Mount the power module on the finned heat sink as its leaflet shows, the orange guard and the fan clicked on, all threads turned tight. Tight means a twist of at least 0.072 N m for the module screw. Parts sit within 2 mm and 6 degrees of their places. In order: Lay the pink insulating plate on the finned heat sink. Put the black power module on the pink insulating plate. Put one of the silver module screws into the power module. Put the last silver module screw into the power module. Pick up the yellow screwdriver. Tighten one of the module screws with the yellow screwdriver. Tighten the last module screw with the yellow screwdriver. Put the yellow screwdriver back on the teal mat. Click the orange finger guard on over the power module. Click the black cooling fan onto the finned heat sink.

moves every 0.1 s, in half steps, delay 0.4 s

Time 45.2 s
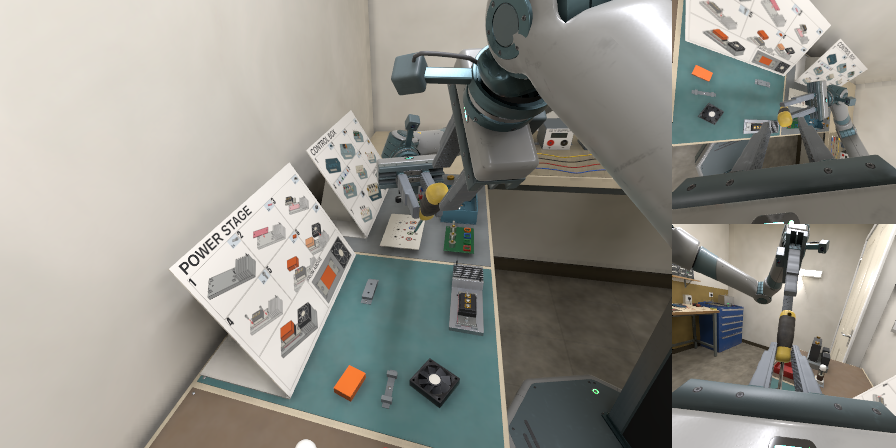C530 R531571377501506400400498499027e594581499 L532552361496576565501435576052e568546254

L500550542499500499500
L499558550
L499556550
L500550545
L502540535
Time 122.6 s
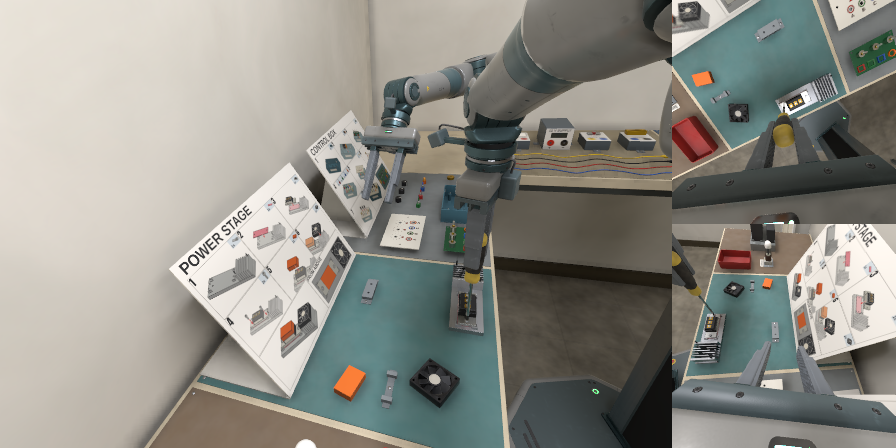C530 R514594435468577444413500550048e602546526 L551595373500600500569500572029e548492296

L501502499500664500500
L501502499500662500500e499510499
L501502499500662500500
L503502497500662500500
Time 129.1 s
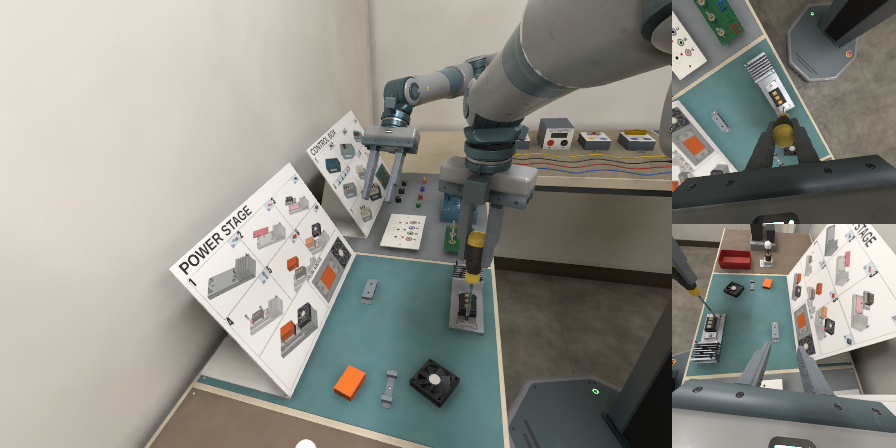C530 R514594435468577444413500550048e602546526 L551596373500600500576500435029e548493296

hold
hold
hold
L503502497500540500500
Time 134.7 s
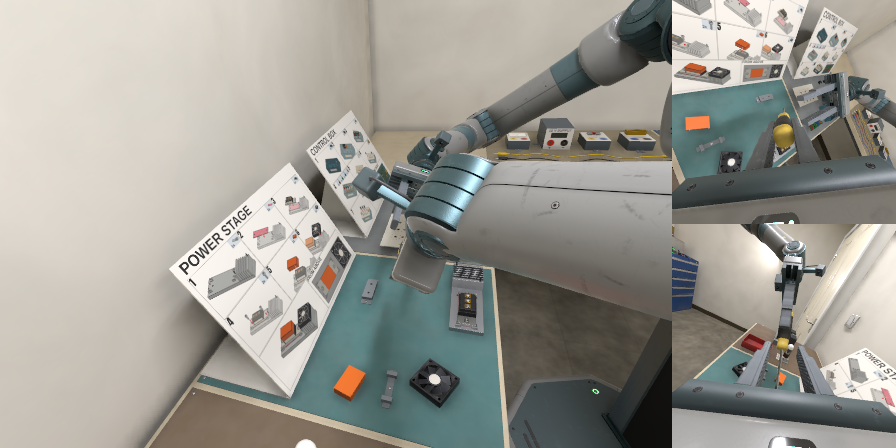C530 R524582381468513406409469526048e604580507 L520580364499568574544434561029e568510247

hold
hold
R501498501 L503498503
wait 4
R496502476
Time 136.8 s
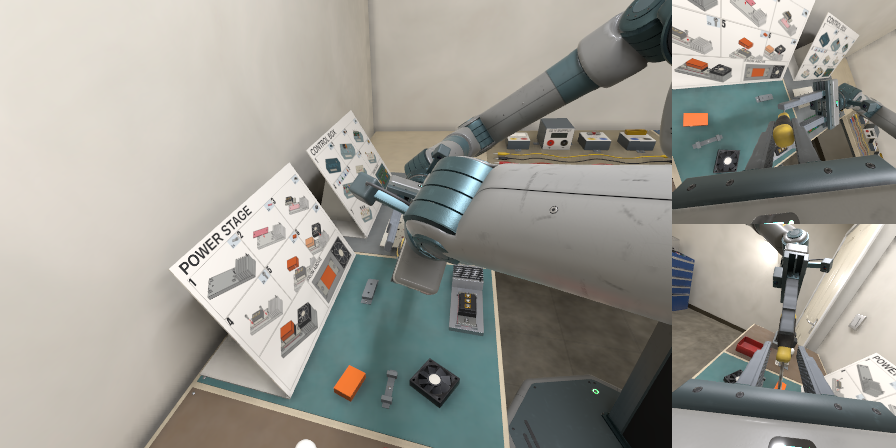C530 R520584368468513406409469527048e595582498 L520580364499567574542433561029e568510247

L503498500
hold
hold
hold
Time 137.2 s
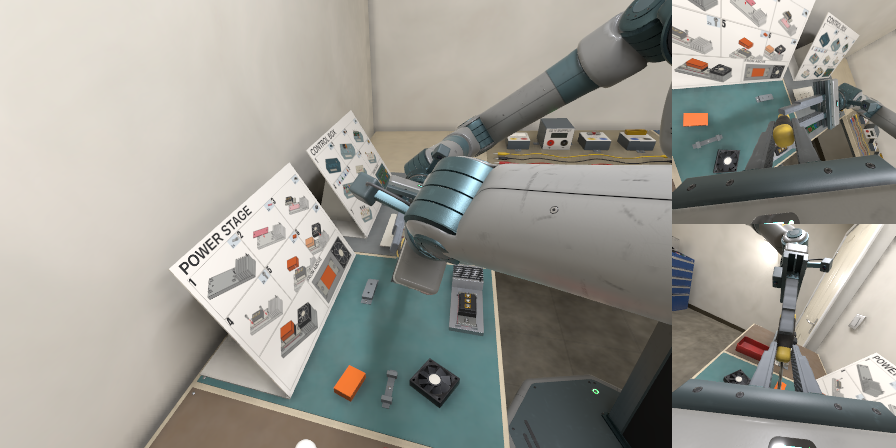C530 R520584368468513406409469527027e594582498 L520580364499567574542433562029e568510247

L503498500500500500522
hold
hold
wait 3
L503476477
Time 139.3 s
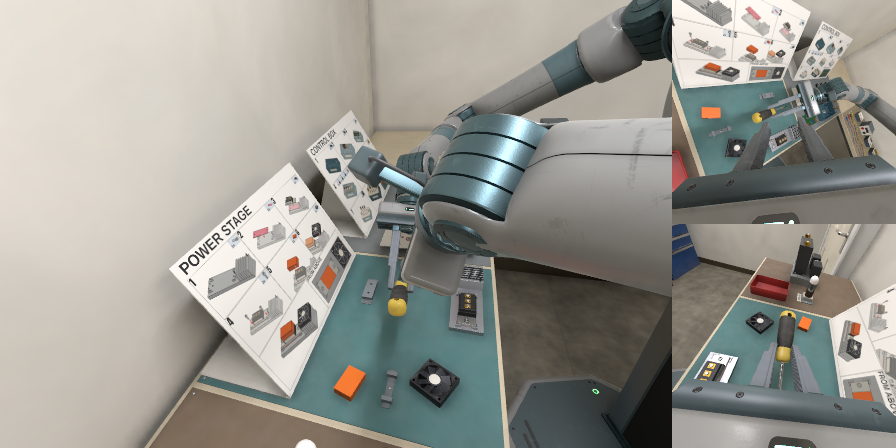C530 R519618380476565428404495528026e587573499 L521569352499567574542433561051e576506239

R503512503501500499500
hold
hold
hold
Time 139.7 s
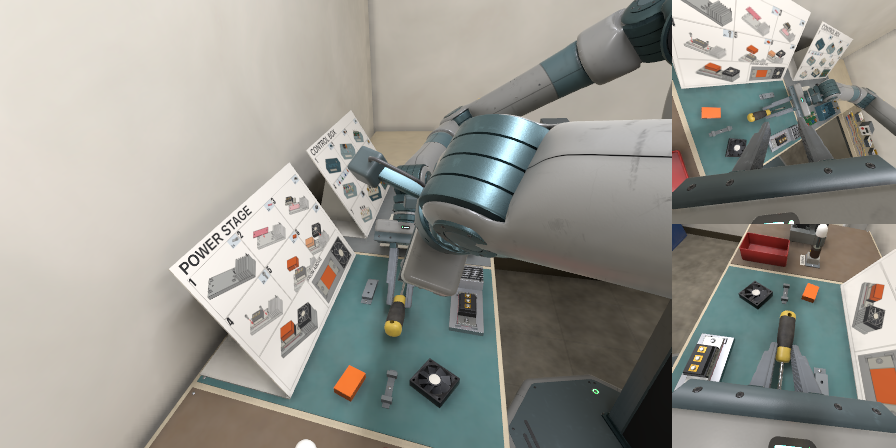C530 R519631384479576439405500532026e583573495 L520569352499567574541433561051e576506239

R501504501
R501512501
R503516503
R501516501
R501510501
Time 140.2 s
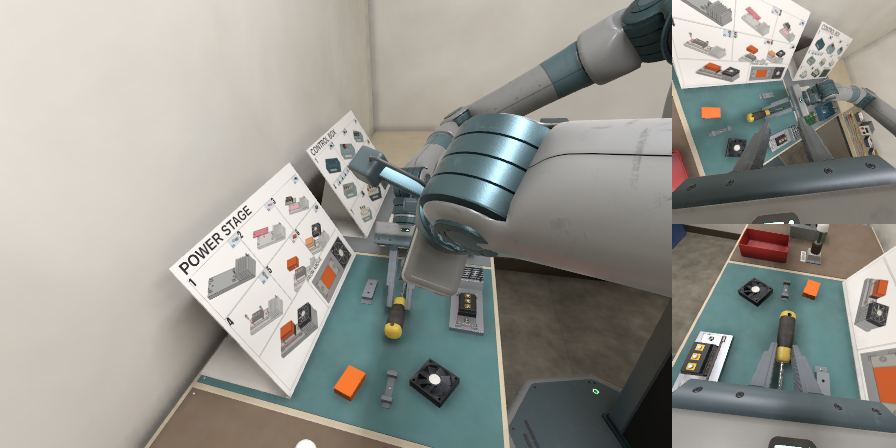C530 R519632384479577439405500532026e583574494 L521569352499567574541433561051e576506239

hold
hold
R503502500501500501516
hold
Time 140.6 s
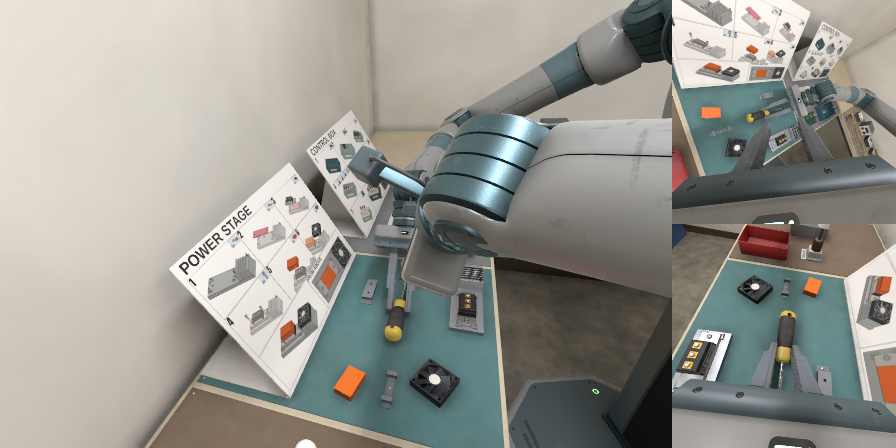C530 R519635385480577439405500532026e584575494 L521569352499567574541433561051e576506239

hold
R503498500500500500500
hold
hold
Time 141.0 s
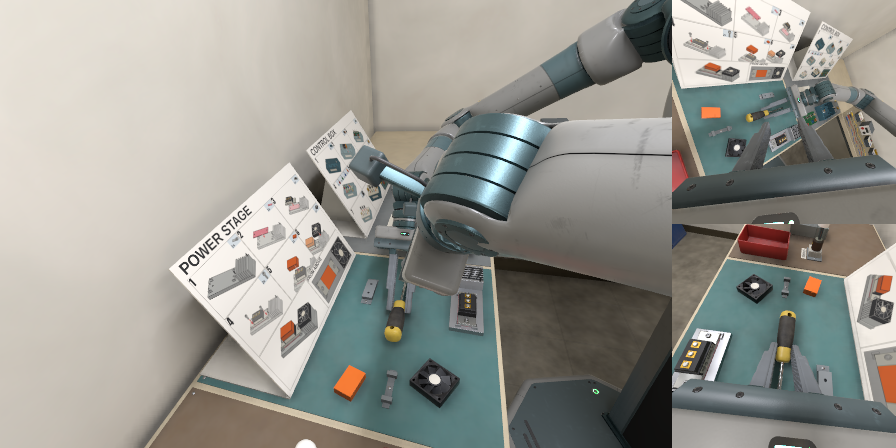C530 R519635385479576439405500532029e584575494 L521569352499567574542433561051e576506239

R501498501
hold
hold
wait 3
R501498501
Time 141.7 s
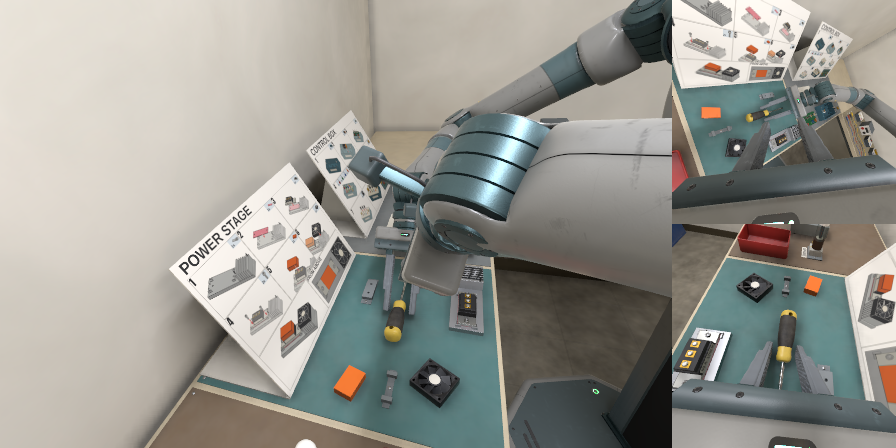C530 R519635385479577439405500532042e584575494 L521569352499567574542433561051e576506239

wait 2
R501478501 L493506476493510530500e513490490
R501458499 L485512452485520558500e531484474
R494438489 L478518428473530582500e543478464
R486430475500502500503 L479518418464538591500
R467434448500508500500 L478518414456542588500
R450444426501514499503 L477518418454542578500
R435456406501518499500 L482514441464530557500
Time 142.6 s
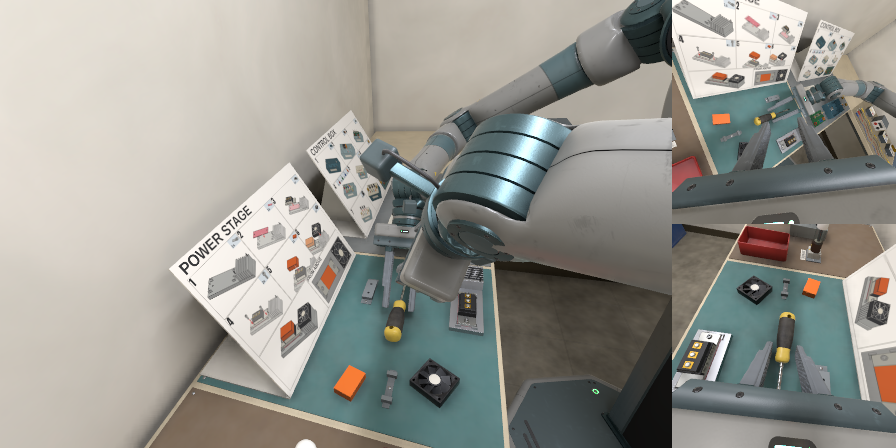C530 R519632385479577439405500532042e583574494 L519570348492569572555443561051e578505237

R430464397503520500500
R425472393503522500500
R427476392503524500503
R425480393503524500500
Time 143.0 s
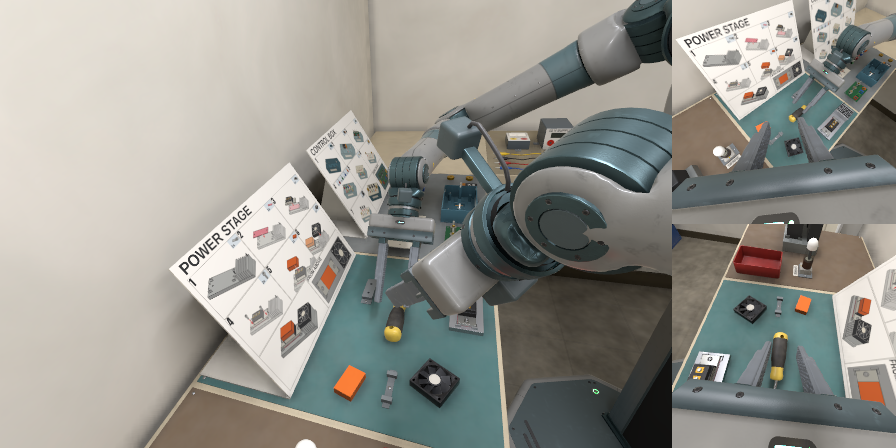C530 R514623377477577440407500536047e578572490 L515573335472576559584488553051e586502231

R427486395503522500500
R435500406503518500500
R448516421503514500500
R468530449
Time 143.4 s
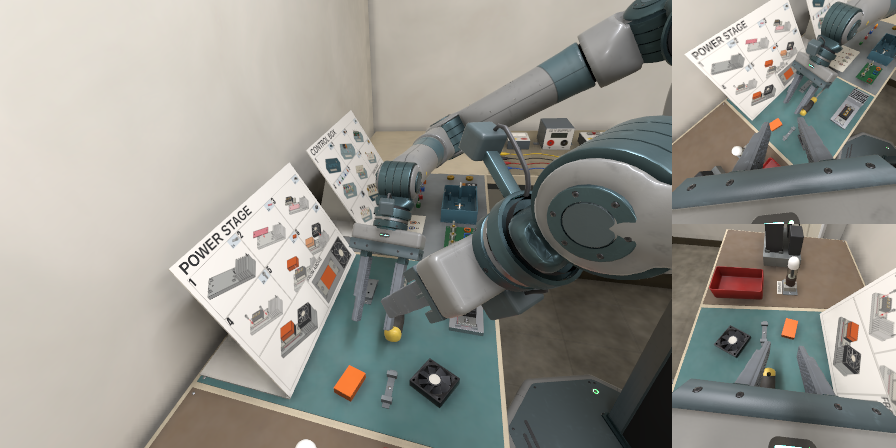C530 R502619361471578444411500546050e568572473 L514574332468576556587500550051e588501230

R484534476 L503496503
R494524494499502501500
hold
R501504501
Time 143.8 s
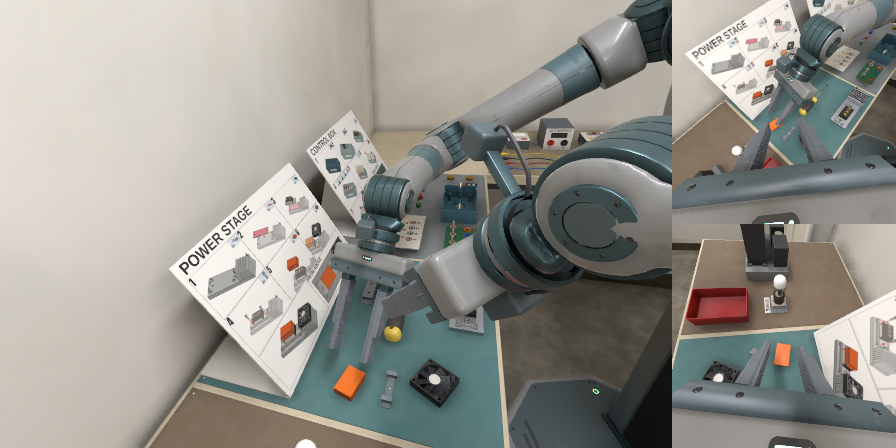C530 R492619346467579448416500554050e561571454 L514574332468576556587500550051e588501230

hold
hold
hold
hold
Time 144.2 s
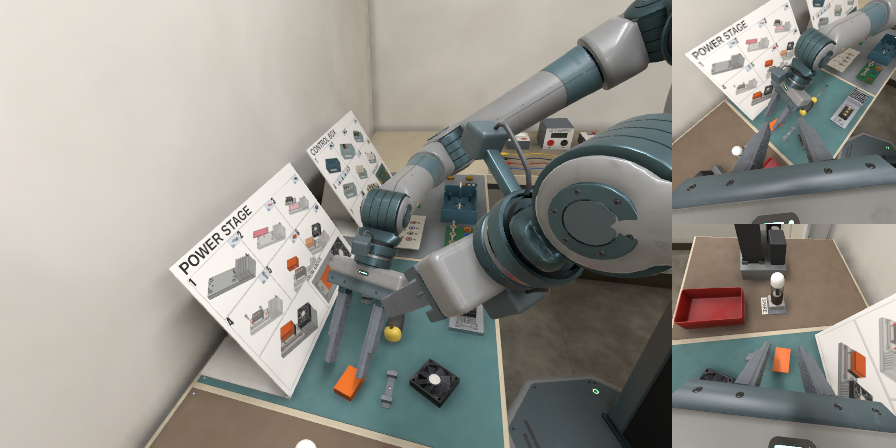C530 R491623344466579449417500555050e561573449 L514574332468576556587500550051e588501230

hold
R503496506 L503498506
hold
hold
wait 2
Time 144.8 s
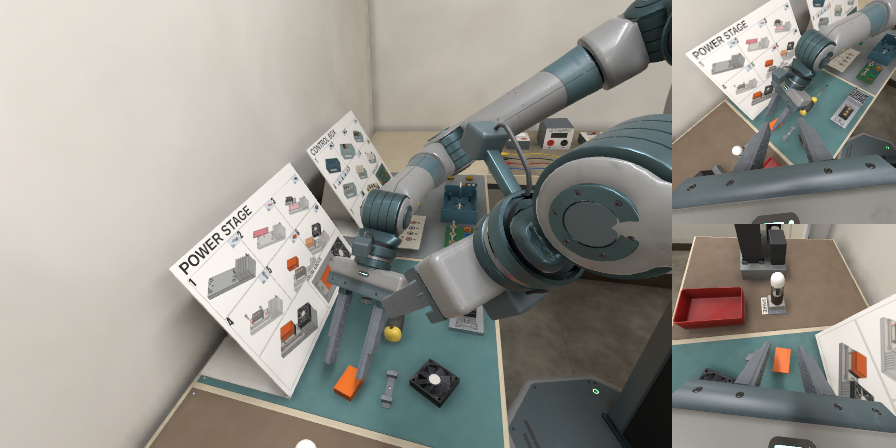C530 R491624344466579449417500555050e561573449 L514574332468576556587500550051e588501230

R501520501
R501540501
R503556500
R501552501
R501542501
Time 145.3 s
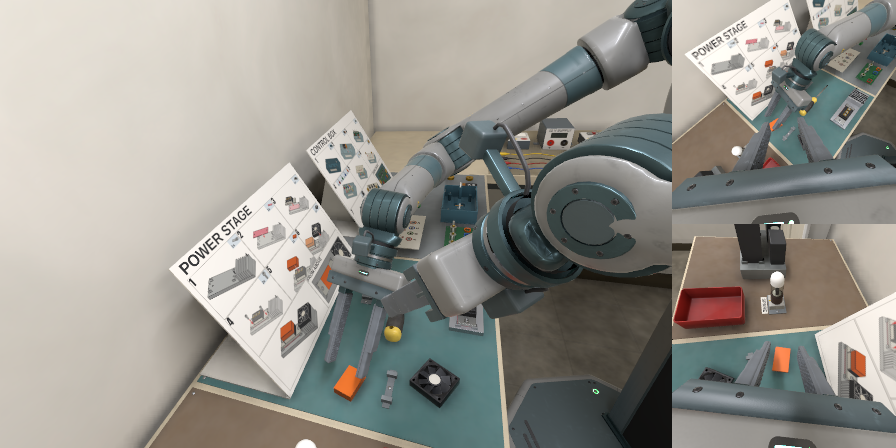C530 R491623344466579449417500555050e561573450 L514574332468576556587500550051e588501230

R503532503 L503498503
R503520503
hold
R501502501
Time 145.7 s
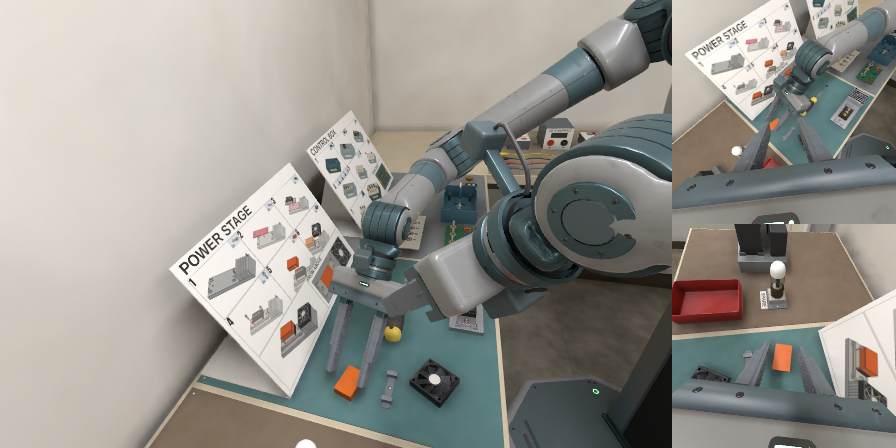C530 R491630344466579449417500555050e563576448 L514574332468576556587500550051e587501230

hold
hold
hold
hold
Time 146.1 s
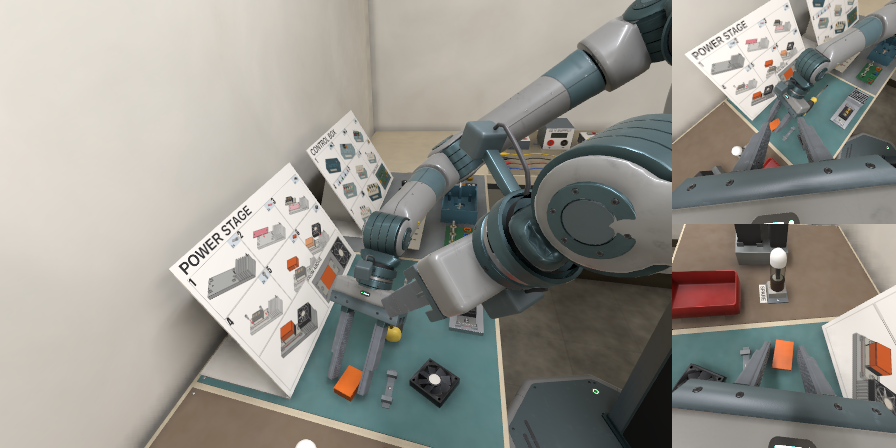C530 R491635344466579449417500555050e564578448 L514574332468576556587500550051e587501230

hold
R503498503500500500474
hold
hold
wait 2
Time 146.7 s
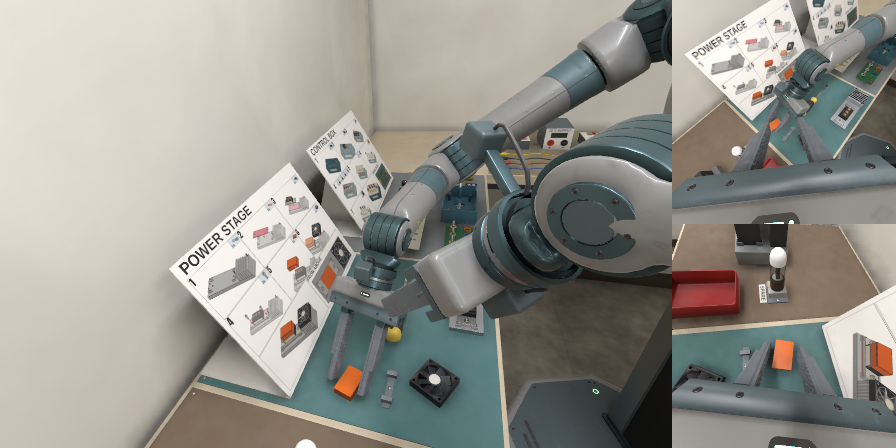C530 R491635344466579449417500555050e564578448 L514574332468576556587500550051e587501230

hold
R503484500
R506468503
R520446511
R540434525 L503498503
R571436545500494500500
R600446558500490500500e519492595
R621460571500484500500
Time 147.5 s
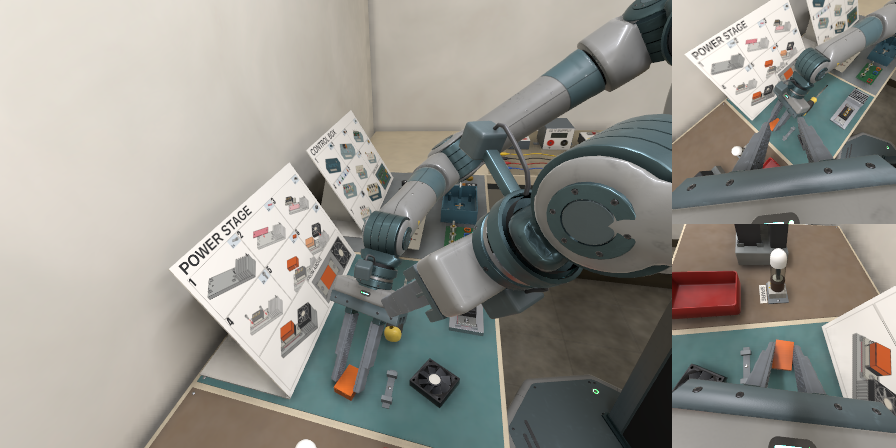C530 R491634344466579449417500555033e564577448 L514574332468576556587500550051e587501230

R632470576500482500500
R638476579500480497500
R639480581500480497500
R641484579500480497500
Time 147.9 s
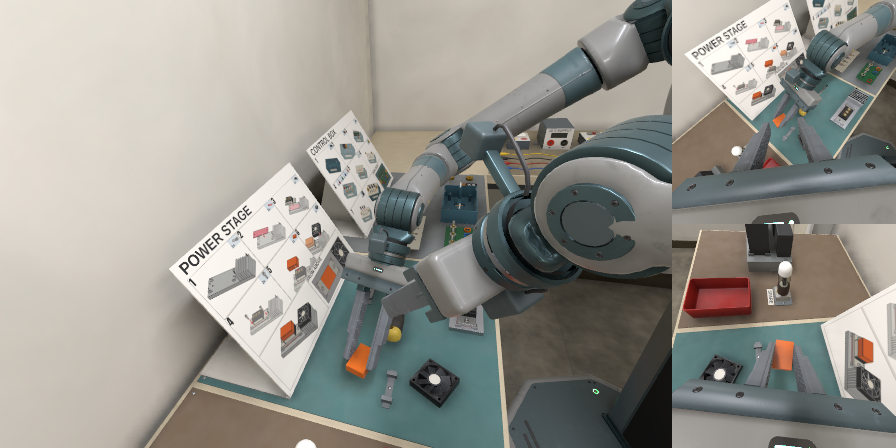C530 R499624349466579448416500554033e565576457 L514574332468576556587500550051e587501230

R641484579500480497500
R641488579500480497500
R638492579499480499500e565484600
R625508572500484500500e566488590
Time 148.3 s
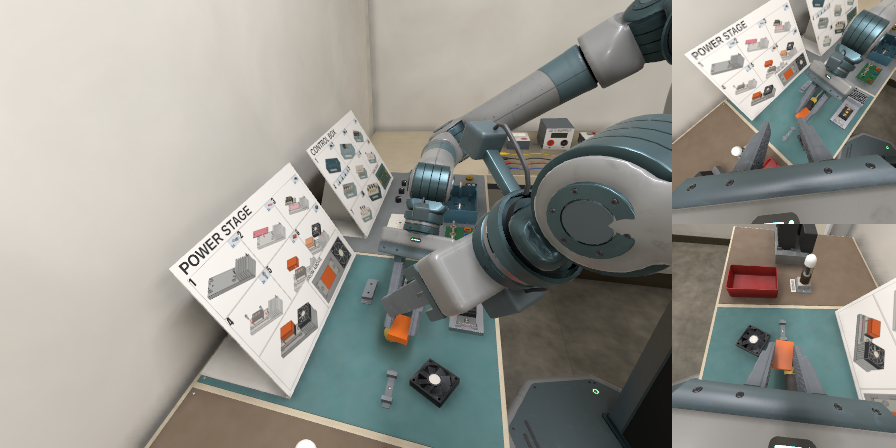C530 R519620360471579445411499546033e572576475 L514574332468576556587500550051e587501230

R605522561500488500500
R573532540
R541532521
R518524510
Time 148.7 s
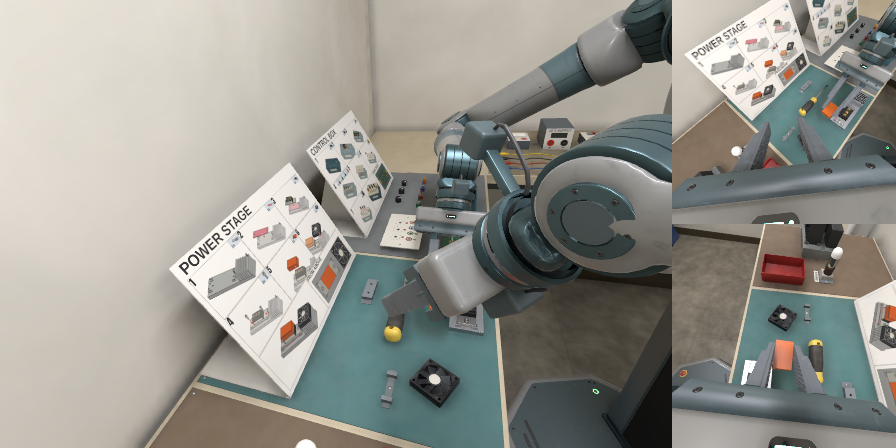C530 R539618372477579443407500537033e581575491 L514574332468576556587500550051e587501230

hold
hold
hold
hold
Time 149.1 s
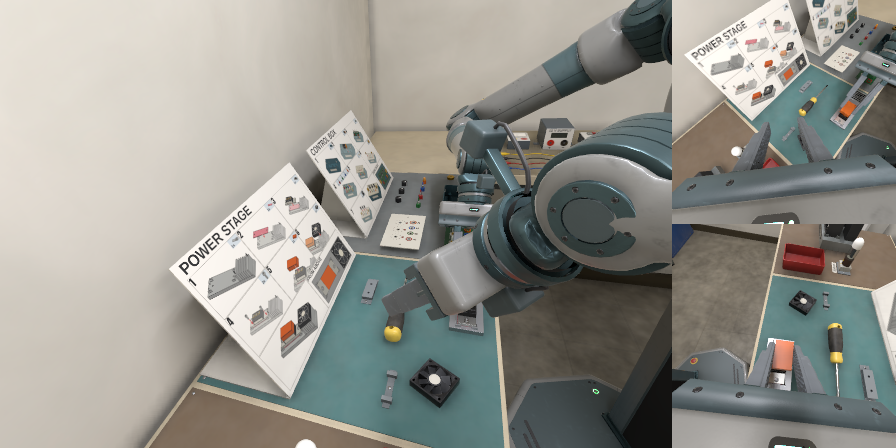C530 R552621380479579442406500533033e590575500 L514574332468576556587500550051e587501230

hold
hold
R501498499
hold
hold
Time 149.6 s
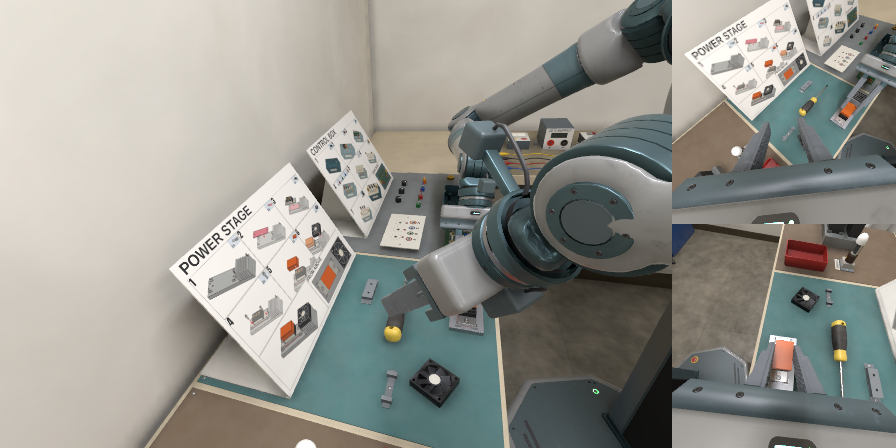C530 R553623380480579442405500532033e591576501 L514574332468576556587500550051e587501230

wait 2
R503504497
R503508497500498500500
R503514497
R501516499
R503518500
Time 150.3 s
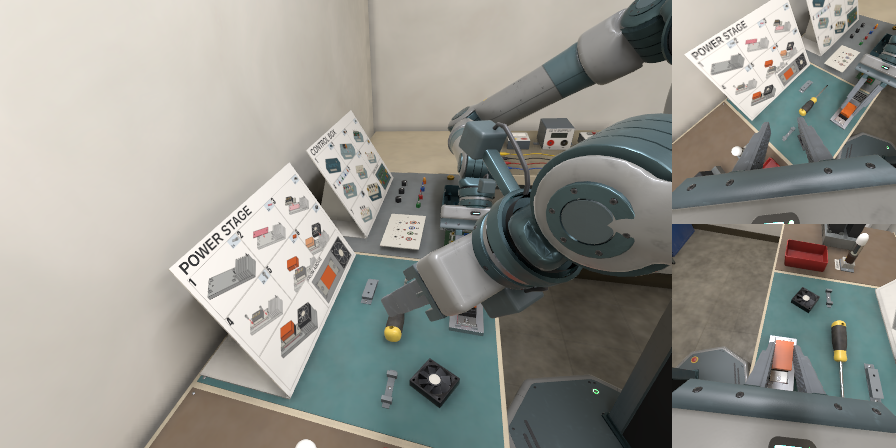C530 R553623380480579442405500532033e591576501 L514574332468576556587500550051e587501230

R503516500
hold
hold
hold
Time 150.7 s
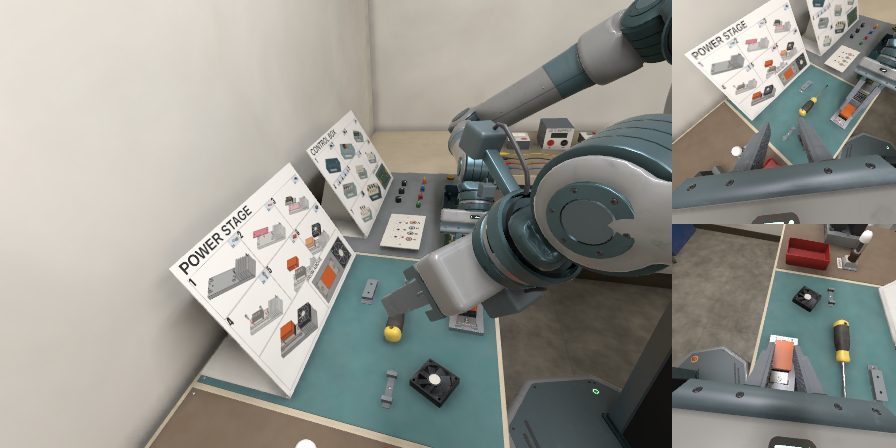C530 R553626380481579442405500532033e591576500 L514574332468576556587500550051e587501230

hold
R501508499
R501516499
R501524499
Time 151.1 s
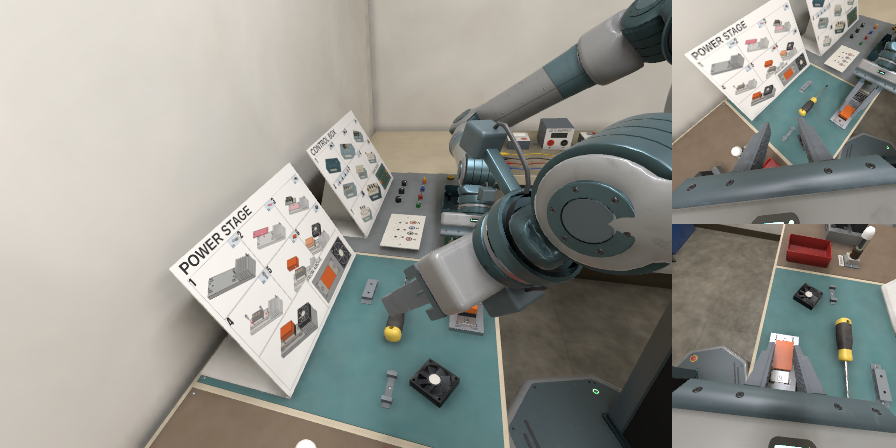C530 R553627380481579442405500532033e592577500 L514574332468576556587500550051e587501230

R501532499
R500536497
R500540497
R501542499
R501544499
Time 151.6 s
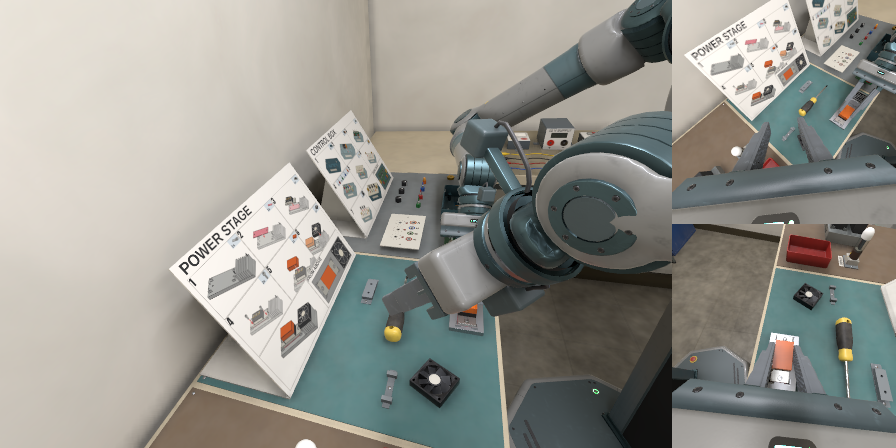C530 R553628380480578441405500532033e592577500 L515574333468576556587500550051e587501230

R501546499
hold
hold
hold
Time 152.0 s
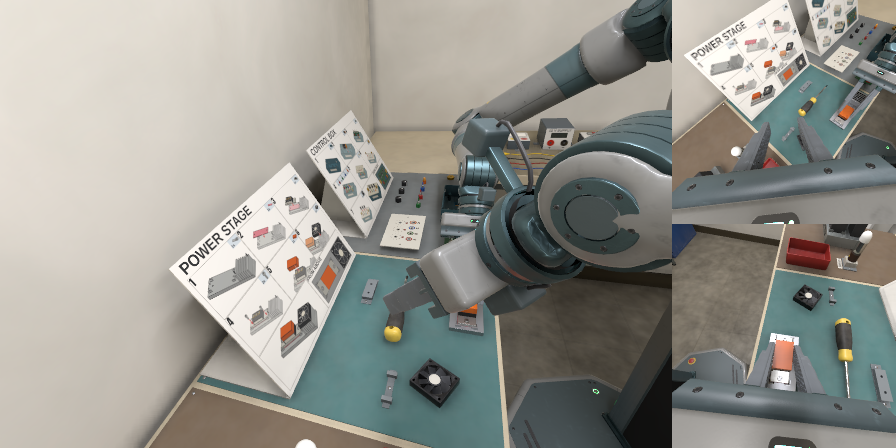C530 R553628380479577440405499532033e593578501 L515574333468576556587500550051e587501230

hold
hold
R501528499
R501516499
R501506499
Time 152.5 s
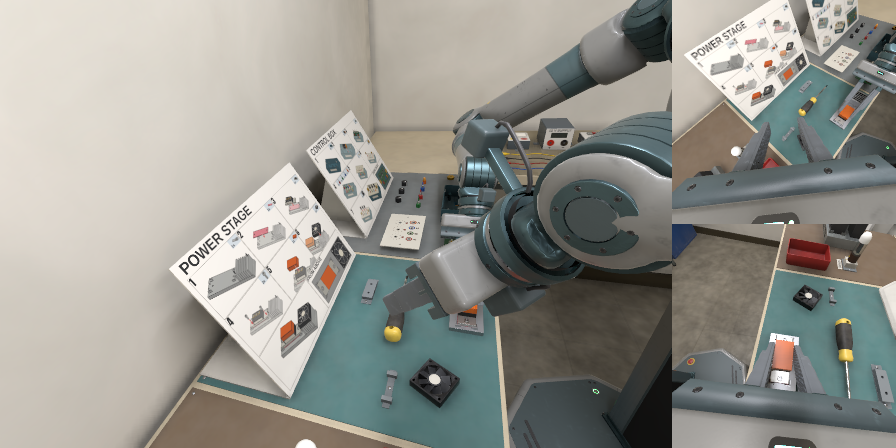C530 R553628380479577439405499531033e594578501 L515574333468576556587500550051e587501230

R501500499
R501494499
R501490499
hold
hold
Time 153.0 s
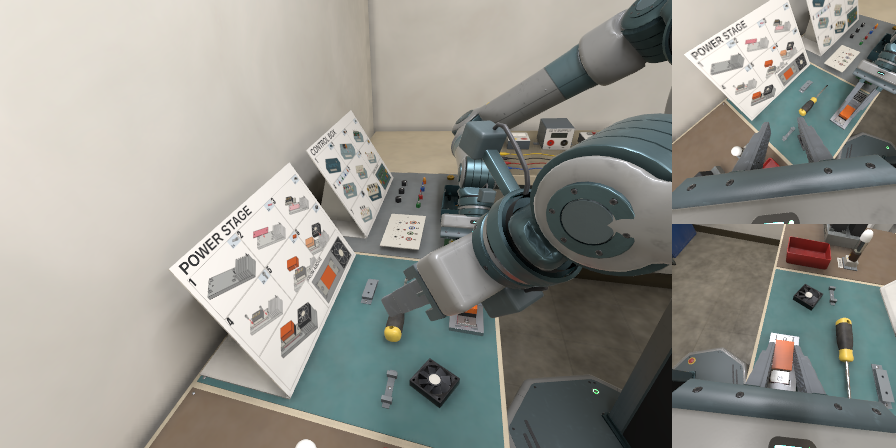C530 R553628380480577440405500532033e594578501 L514574332468576556587500550051e587501230

hold
hold
hold
hold
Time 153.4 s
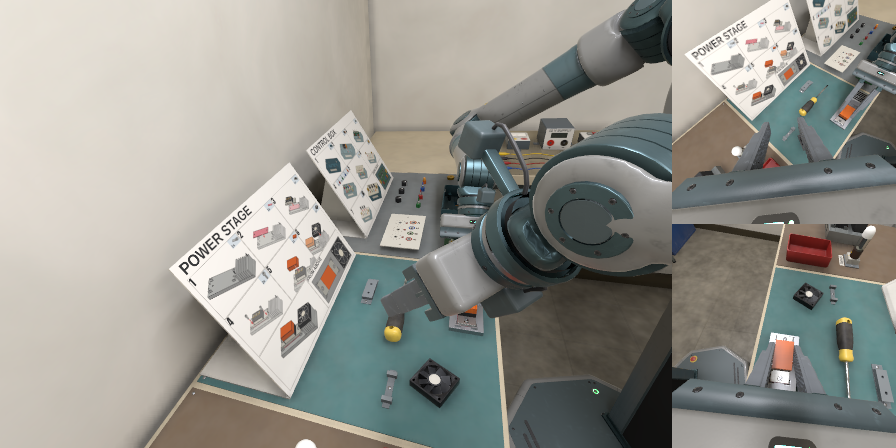C530 R553628380481579441405500532033e592578500 L514574332468576556587500550051e587501230

R501500501
R501506501
hold
R503502503500500500511
R503500503
